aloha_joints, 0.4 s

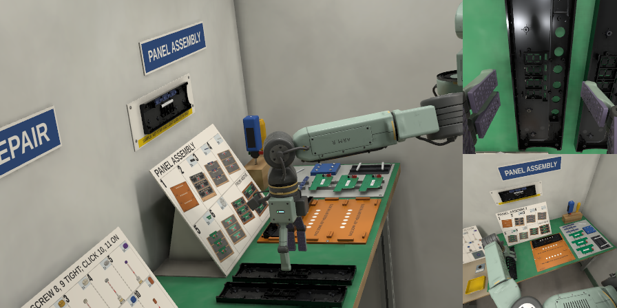R joints -98 104 99 76 74 85 16, 527 526 49, 0 0 -100, -13 99 0, 90. Torso joints 599. Base. Camera -59 1842 694, 45 -85 -27, -89 -44 -13
[-1.713, 1.820, 1.726, 1.334, 1.290, 1.484, 0.284, 0.75, 0.599, 0.000, 0.000, 0.000]

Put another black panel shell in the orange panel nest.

[-1.714, 1.786, 1.752, 1.346, 1.318, 1.446, 0.276, 0.76, 0.599, 0.000, 0.000, 0.000]
